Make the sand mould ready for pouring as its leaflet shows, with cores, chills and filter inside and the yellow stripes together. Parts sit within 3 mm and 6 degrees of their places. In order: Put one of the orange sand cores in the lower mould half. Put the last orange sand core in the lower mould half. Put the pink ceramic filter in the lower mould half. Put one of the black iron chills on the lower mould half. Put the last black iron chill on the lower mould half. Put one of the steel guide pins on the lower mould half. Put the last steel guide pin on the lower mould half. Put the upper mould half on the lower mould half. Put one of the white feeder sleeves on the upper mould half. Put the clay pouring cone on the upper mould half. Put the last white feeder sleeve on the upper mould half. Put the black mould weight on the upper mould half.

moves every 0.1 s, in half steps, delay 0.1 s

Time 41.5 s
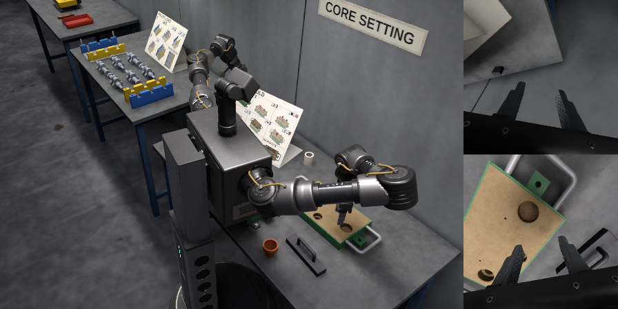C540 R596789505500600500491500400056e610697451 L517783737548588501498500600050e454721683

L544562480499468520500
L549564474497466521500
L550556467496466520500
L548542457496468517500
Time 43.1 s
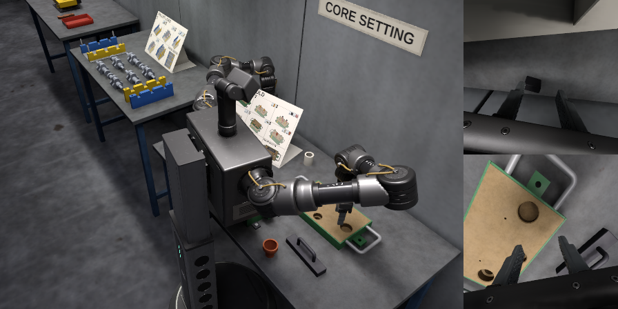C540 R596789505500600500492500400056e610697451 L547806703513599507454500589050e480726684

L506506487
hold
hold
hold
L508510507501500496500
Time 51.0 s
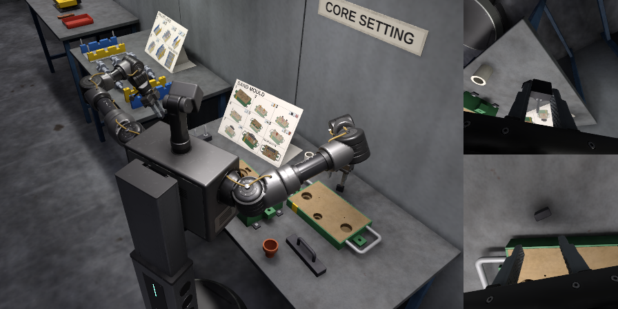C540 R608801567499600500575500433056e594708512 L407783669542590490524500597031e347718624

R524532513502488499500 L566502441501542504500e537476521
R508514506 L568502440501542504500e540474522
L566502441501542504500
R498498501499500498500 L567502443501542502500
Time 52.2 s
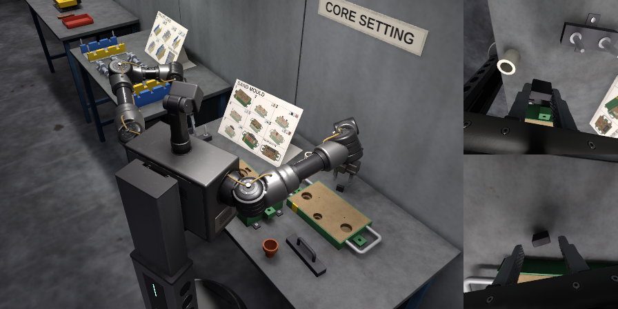C540 R615807571500600500580500441056e592714518 L445785637516594469589500546031e377706637

L567502444504542501500
L567500444504542501500
L567502444504544501500
L566504447504544501500e599482499
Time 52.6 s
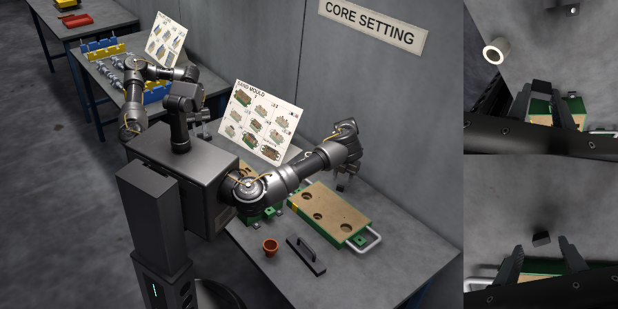C540 R615807571500600500580500441056e592714518 L458786627507595468598500520031e394704640

L566502447504542499500e599480493
L566502447504542499500
L566502447504542499500
L566504447504542499500
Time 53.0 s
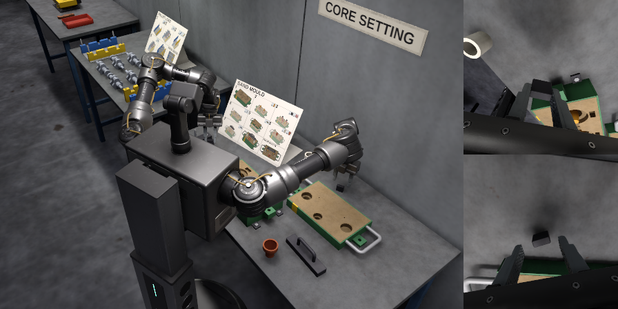C540 R615807571500600500580500441056e592714518 L471786617498596471600500492031e413700639

L569502448504542499500
L569502448506542498500
L569502448506542498500
L566502447506542498500
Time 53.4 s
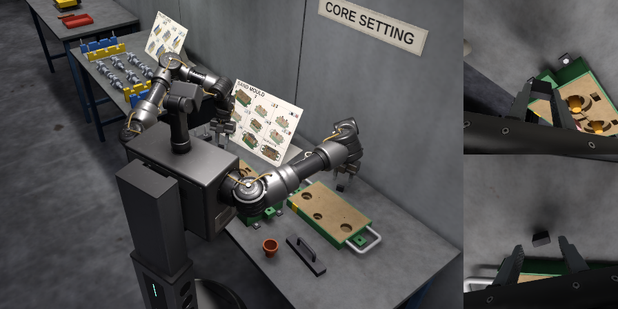C540 R615807571500600500580500441056e592714518 L483787607490596475593500464031e432699634

L566502447503542497500
L569504448503542497500e591486445
L569506450503542497500
L569510448503542497500
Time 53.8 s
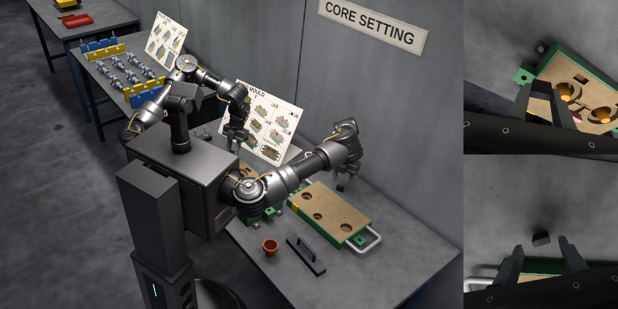C540 R615807571500600500580500441056e592714518 L496788597486597481580500440031e450697626

L565518450503540497500
L557528457503536497500
L539536471501524497500
L517536488
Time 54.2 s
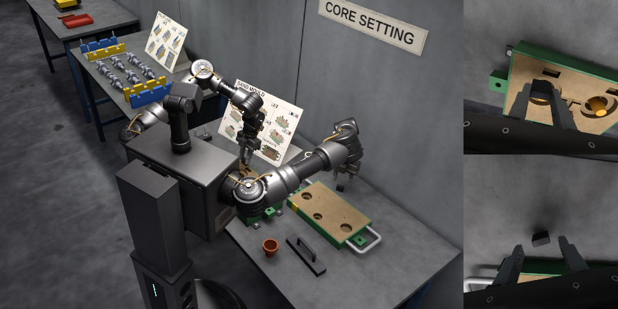C540 R615807571500600500580500441056e592714518 L509791588483598487561500421031e466697614

L504524499499502498500
hold
hold
hold
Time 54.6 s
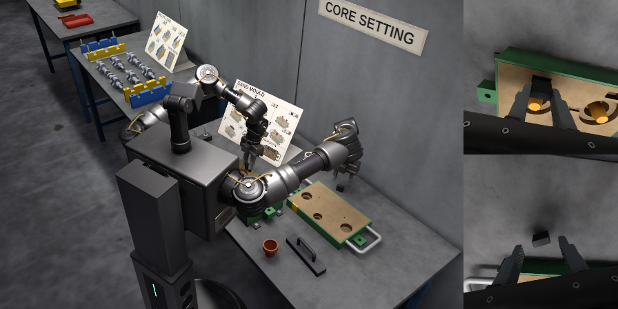C540 R615807571500600500580500441056e592714518 L511796586483598488557500418031e469701612

hold
L500500500
L503502501
L503504501
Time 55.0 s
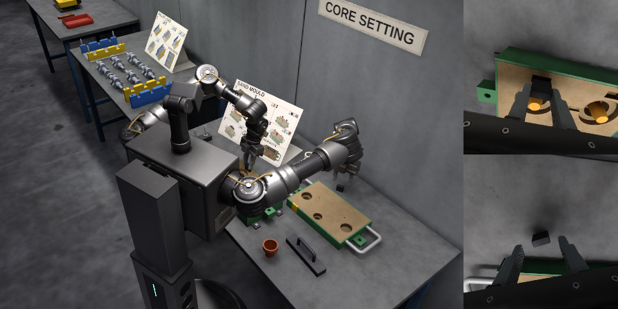C540 R615807571500600500580500441056e592714518 L511796586483598488557500418031e469701612

L503508501
L500510500
L500512500
L500512500
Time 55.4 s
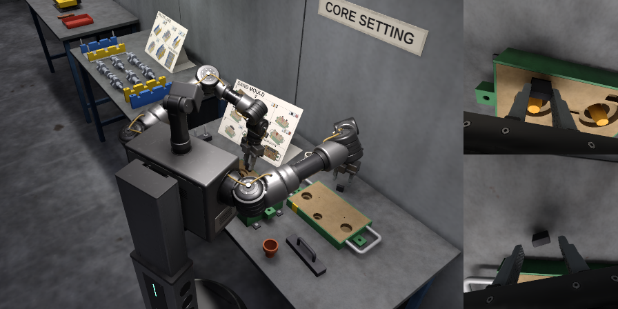C540 R615807571500600500580500441056e592714518 L512797586483598488557500418031e470702612

L499516498
L499514498
L499512498
L499510498
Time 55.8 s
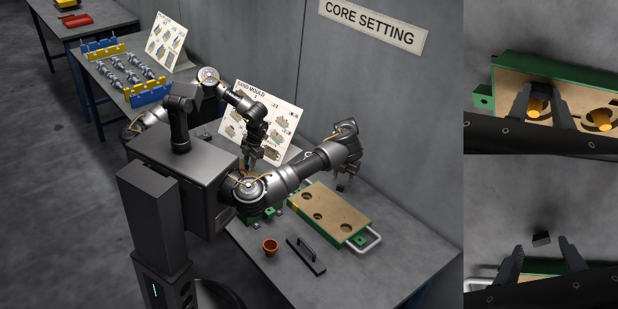C540 R615807571500600500580500441056e592714518 L512800586483598488557500418031e470704612

hold
hold
hold
R501520496500494500500e505520496 L499502498500500500513
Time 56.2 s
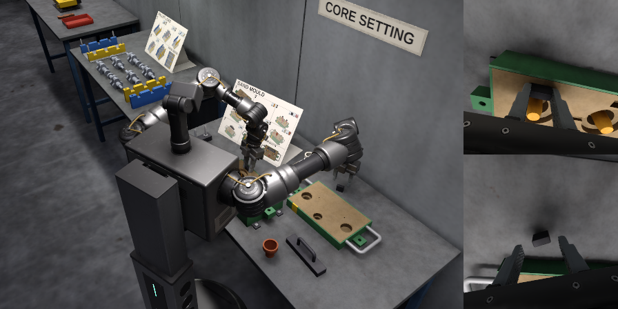C540 R615807571500600500580500441056e592714518 L512801586483598488557500418031e470704612

R500538494501488502500e508532493 L500500500
R499548492501488502500e507540495
R501538496500494500462 L500494500
R498522501500498500500 L498470501
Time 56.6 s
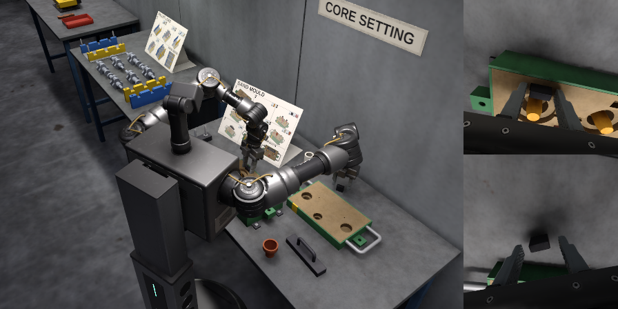C540 R615813570499600500584501446056e593719517 L512801586483598488557500418044e470704612

R496508501 L492446507502496499500
R496500501 L471436532503490497500
L446442557504484494492
L427462581504480494500e404464564
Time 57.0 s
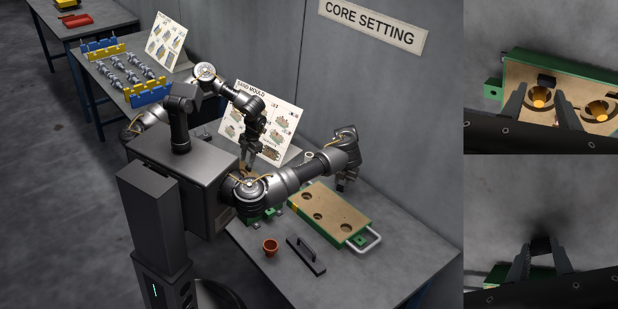C540 R615815570499600500584501446031e593721518 L509792590485598489561500420044e467699614

R499496503 L419482590502482495500e401476562
R498480501 L419494590503482497500
R493460498500502500500 L419496588505484496500
R473436495502508499500 L419496588505484496500
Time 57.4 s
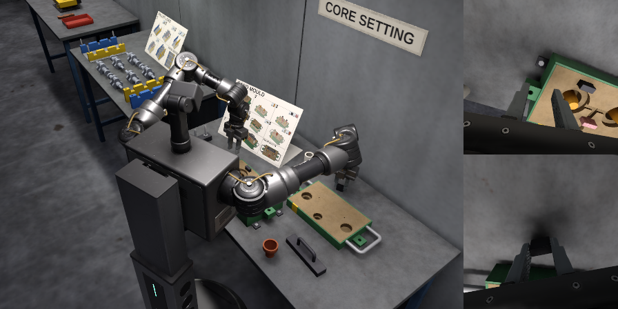C540 R615813570500600500584500446031e593720518 L494788606490599490570500429036e448694626

R445422490500512500500 L417496591505484496500
R418422489500514500500 L417496589505484496500
R400432487498514501500 L416498591507482495500e400496525
R391442486498516501500e498448477 L417498591507484495500e403496519
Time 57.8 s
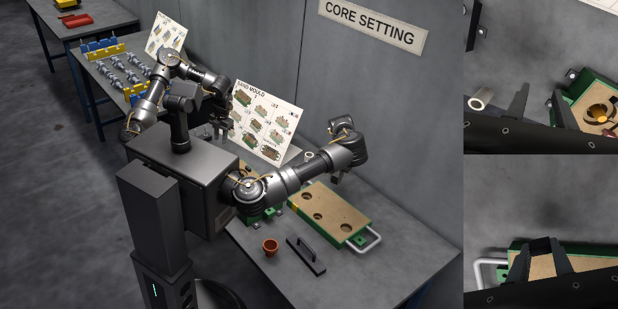C540 R604800569500600501580500440031e594712512 L478788623494599492577500436036e429694634

R388446484499516503500e493446486 L417496591506484498500e405498514
R386452483501516502500e487442494 L417496589506484498500e410504510
R381460482499514503500e482450502 L417498591506482498500e416506508
R379468481498514501500e481460513 L417504591507482495500e417510506
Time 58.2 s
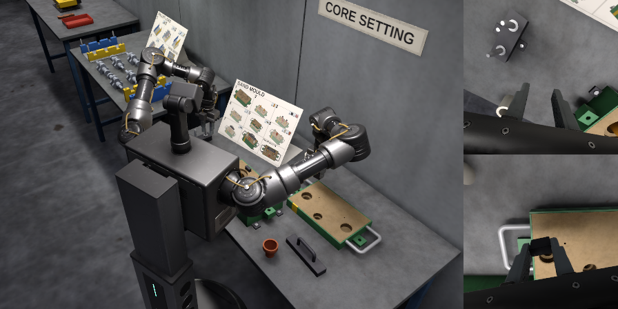C540 R583790566500600501573501432031e594702508 L463787640497600495584500445036e410694637

R377478482498514501500e481474524 L421512587507482495500
R375492483498516501500e480484533 L437526569508484497500
R375502483499516503500 L459534546506486498500
R377510482499516503500 L480528522
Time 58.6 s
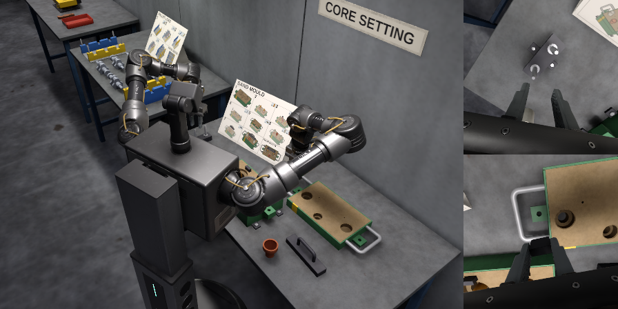C540 R560787562501600501566500425031e590696512 L449790655500600499589500455036e396696638

R379516481499514503500
R388526484500512500500
R404536487500510500500
R437540490
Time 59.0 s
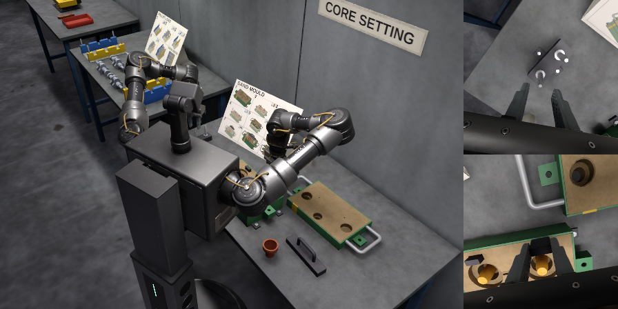C540 R538790559501600501559500419031e583697523 L447793657500600499590500457036e394699638

R471536495499504503500
R495524498
hold
hold
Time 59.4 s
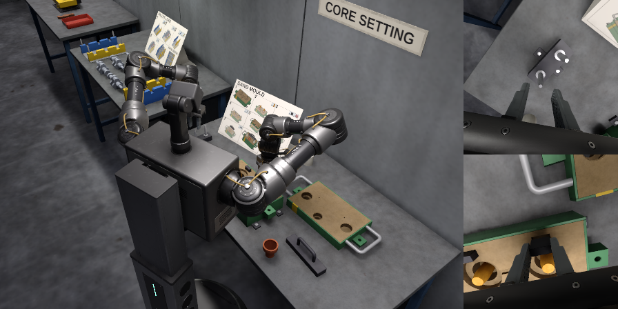C540 R532797558500600500557500418031e580702530 L447793657500600500590500457036e394699638

hold
hold
hold
hold
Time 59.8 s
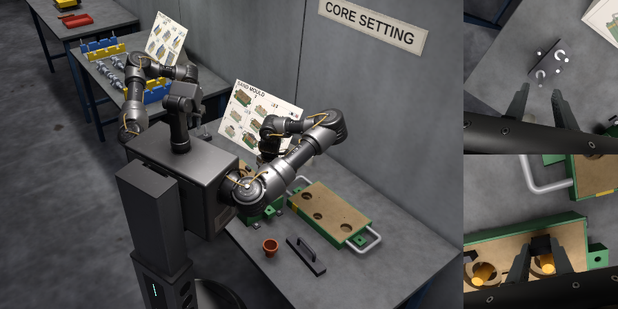C540 R532797558500600500557500418031e580702530 L447793657500600500590500457036e394699638

R502502499
R500504500 L500500500
R500508500
R500510500
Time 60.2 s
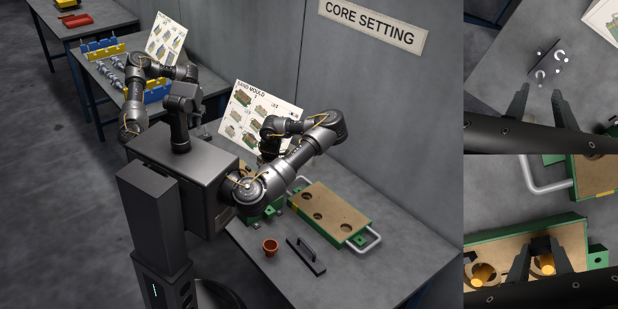C540 R532797558500600500557500418031e580703530 L447793657500600500590500457036e394699638

R500514500
R500514500
R500514500e498504505
R500512500
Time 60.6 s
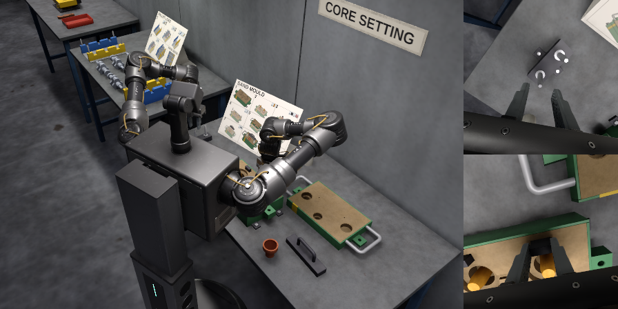C540 R532800558500600500557500418031e580705531 L447793657500600500590500457036e394699638

R500510500
R499510498
hold
R500500500
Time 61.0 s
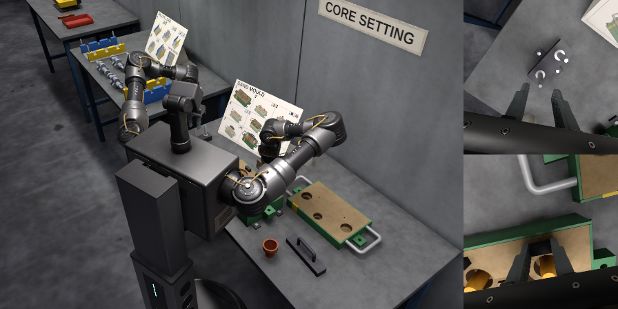C540 R532802558500600500557500418031e580705532 L447793657500600500590500457036e394699638

hold
hold
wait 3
R500498500500500500513 L500520500e500520506
L500542500e502542512
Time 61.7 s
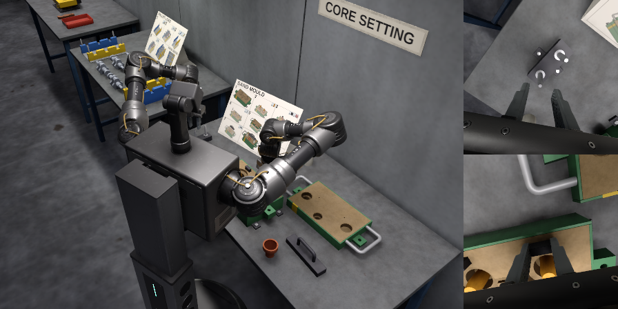C540 R532802558500600500557500418031e580706532 L447793657500600500590500457036e394699638

R500498500 L500564500
R500494500 L501570502
R499476498499498498500 L500560500
R501458497497496497500 L499542498502500499464
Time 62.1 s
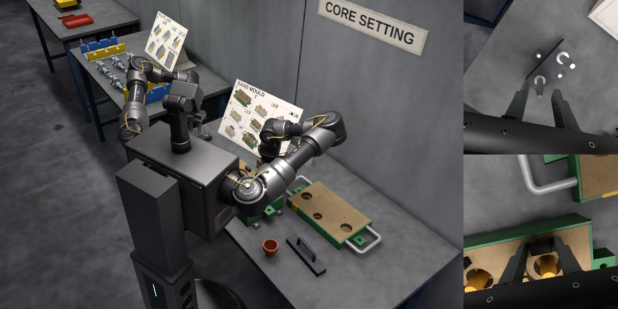C540 R532801558500600500557500418044e580705532 L448803657500600499590500457036e395707641

R508452499491486493500 L497520499
R519458500486478490500e467446509
R530468502482472485500e459438515 L499502503
R540476505483472483488e457446517
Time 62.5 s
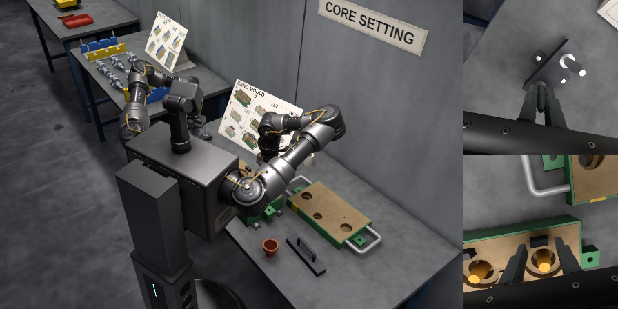C540 R534793558504600495563494423044e577697532 L447808657500600500590500457012e396710641

R547482507483470483500e460464518
R552488509483470483500e462466518 L500498500
R555492510484470480500e455468522 L500484500
R555494512486472479500e457472522 L500466500
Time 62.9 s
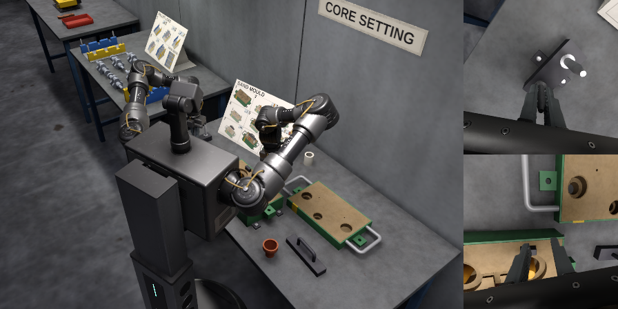C540 R542789559516598486575479438032e570689535 L447808657500600500590500457011e396710641

R548494509490476482500 L500452500
R538496506493482487500 L503448497500498500500
R524498502495490493500 L514444478500494500500
L527440457498490501500
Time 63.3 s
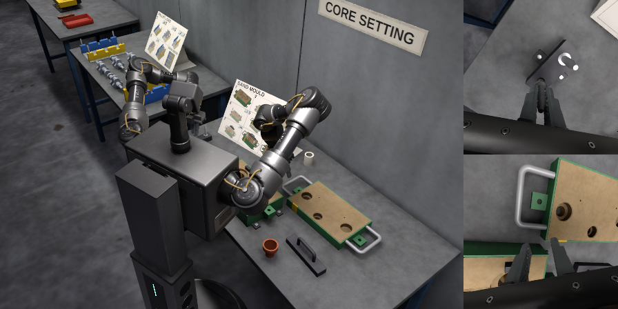C540 R551788561530594483581466452032e563685538 L447801657500600500590500457011e394706640

L541448430500488500500
L550462412500488500500e540470494
L558476401500490500500e554476496
L561480398498490501500e562476495
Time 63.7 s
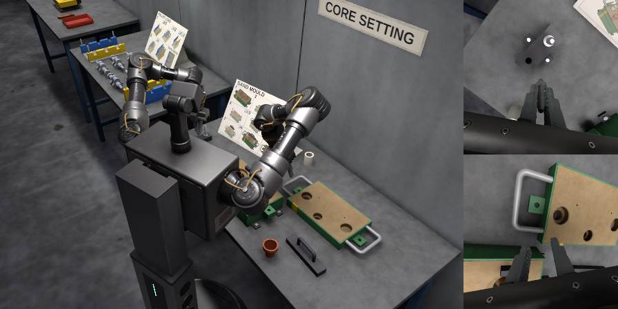C540 R553788562531593482581464454032e563685539 L454792646500600501593500464011e397701639

L561484398498488501500e570484494
L560486398498488501500e573482491
L560486398498488501500e580482487
L560486398500490500500e585482483
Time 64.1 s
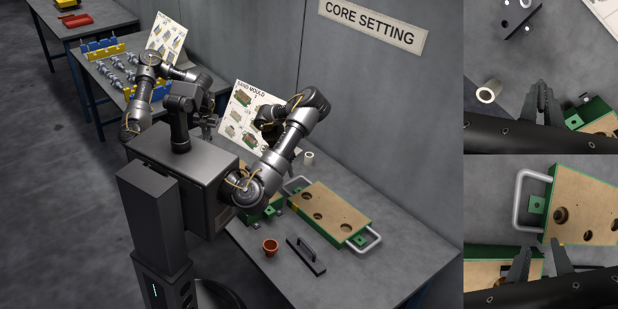C540 R553788562531593482581464454032e563685539 L466788627500600500596500471011e410696638

L561486398500490500500e590482479
L560490398499490498500e593486474
L554504407497490499500e590496472
L547518422498490501500
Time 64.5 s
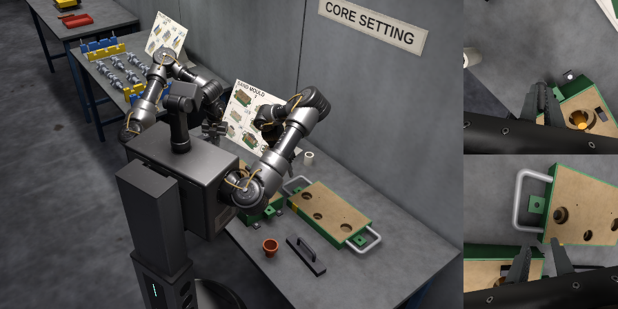C540 R553788561531593482581464454032e563685539 L477786608500600501597500478011e427693634

L530530451
L514530478
L501522496
L498508501
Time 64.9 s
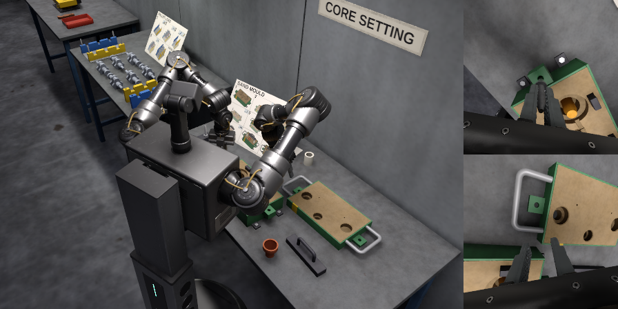C540 R553789561531593482581464454032e563685539 L483791597499600500598501482011e439696631

hold
hold
hold
hold
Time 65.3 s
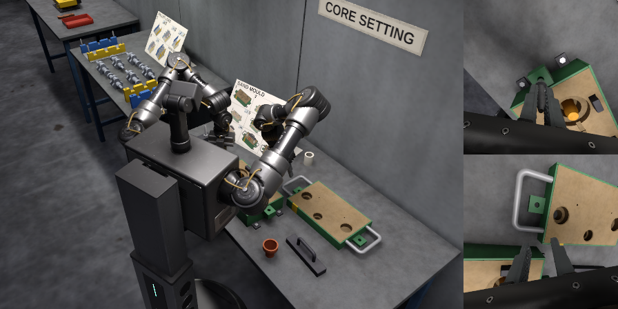C540 R553788561531593482581464454032e563685539 L483792597500600500598500482011e440697631

hold
L500504500
L499506498
L499510498
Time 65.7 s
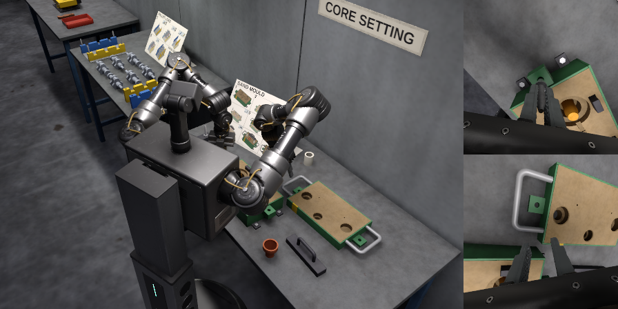C540 R553788562531593482581464454032e563685539 L483792597500600500598500482011e440697631

L499512498
L500514500
L500512500
L500512500
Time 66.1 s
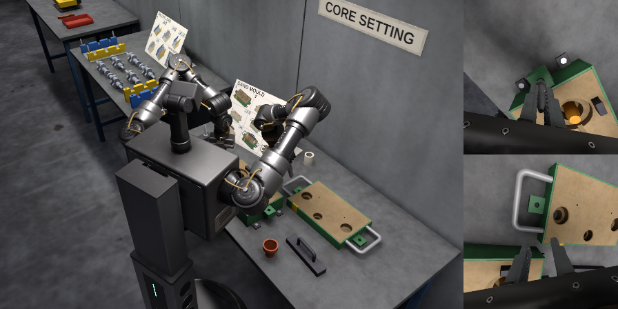C540 R553788561531593482581464454032e563685539 L483795597500600500598500482011e440699631

L500512500
L500512500
L500512500
L500512500
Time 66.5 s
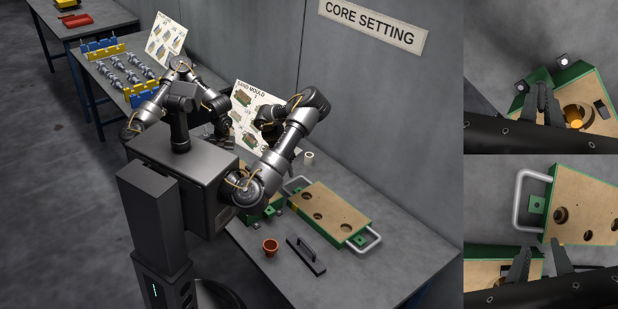C540 R553788561531593482581464454032e563685539 L483797597500600500598500482011e441701632

L500512500
L500512500
R500500500 L500512500
hold
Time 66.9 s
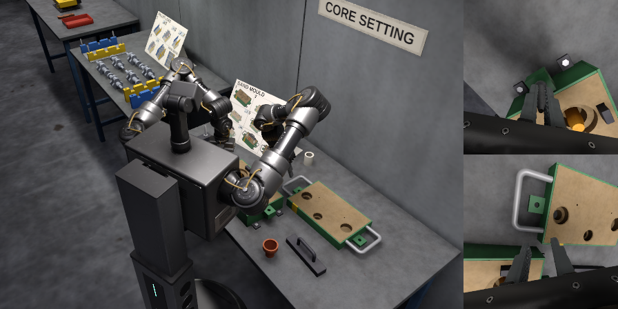C540 R553788561531593482581464454032e563685539 L483799597500600500598500482011e442703632

hold
L500500500
hold
hold
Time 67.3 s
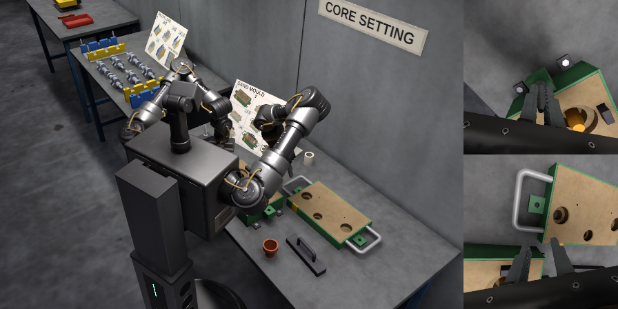C540 R553789561531593482581464454032e563685539 L483799597500600500598500482011e442703632

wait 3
L500498500500500500513
hold
hold
L500494500
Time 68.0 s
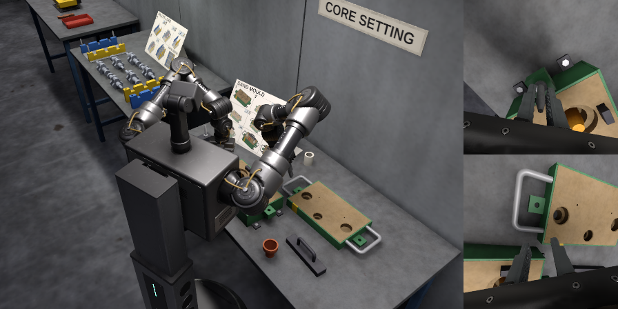C540 R553788562531593482581464454032e563685539 L483799597500600500598500482024e442703632

L500472500
L500444500
L498420505
L493412515
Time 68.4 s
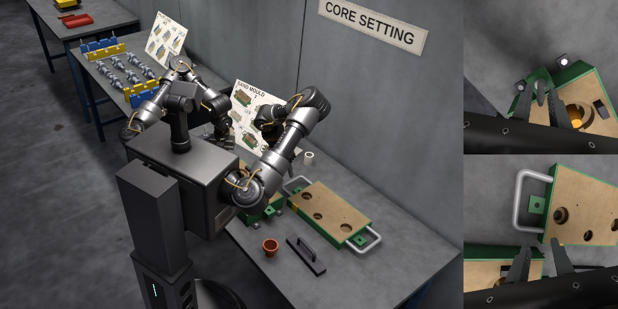C540 R553789562531593482581464454032e563685539 L483795597500600500598500482024e440699632

L481428549500500500500
L470456583500500500512
L464486608e417496523
L462502615e426504520
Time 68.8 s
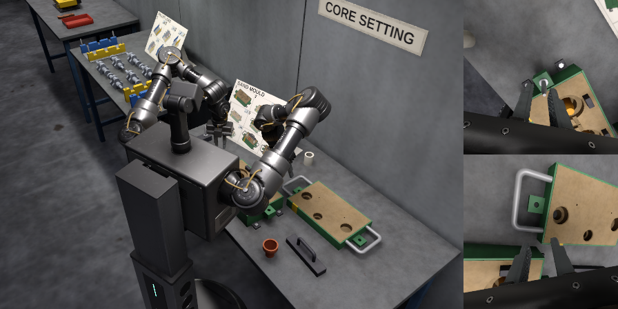C540 R553788561531593482581464454032e563685539 L480781605500600500598500482024e429691632

L462510615
L463512611
L461512611
L461512611
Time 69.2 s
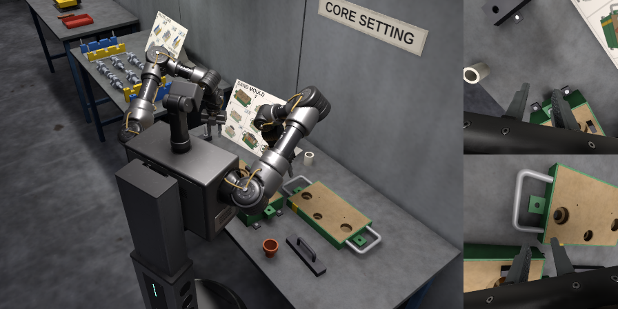C540 R553788562531593482581464454032e563685539 L473782627500600499598500482036e416693636

L460514614
L462514613
L463520613e481516507
L467526605e491516505
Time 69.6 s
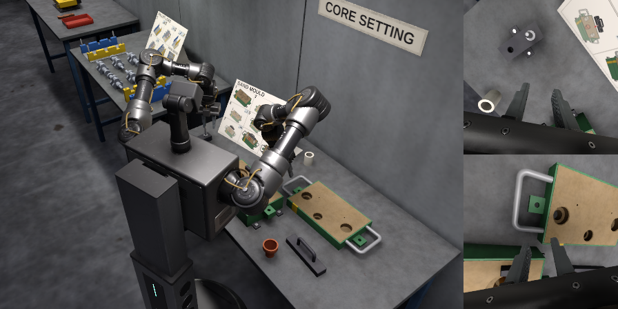C540 R553788562531593482581464454032e563685539 L466785648500600499598500482036e408697638

L474538581
L483542555502500499500
L492532526
hold
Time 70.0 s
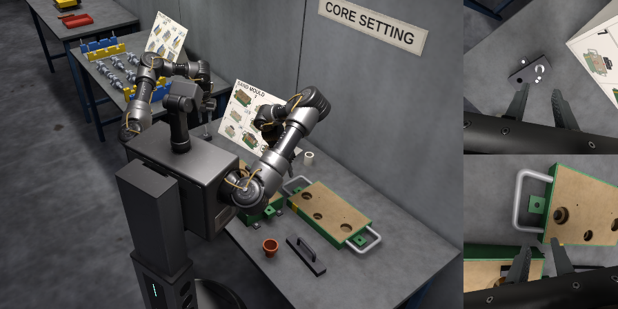C540 R553789562531593482581464454032e563685539 L460791664500600499598500482036e408701640

hold
hold
hold
hold
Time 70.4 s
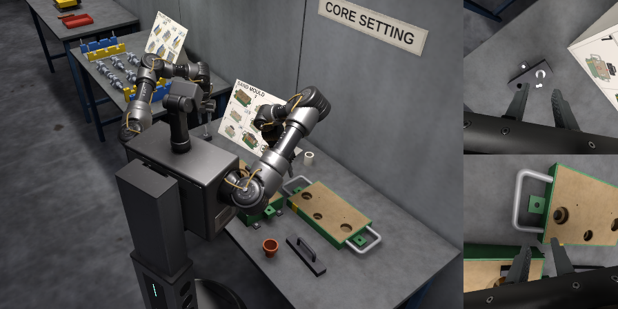C540 R553788561531593482581464454032e563685539 L460793665500600500598500482036e408702640

L501520502
L503542501
L503564501
L503570501
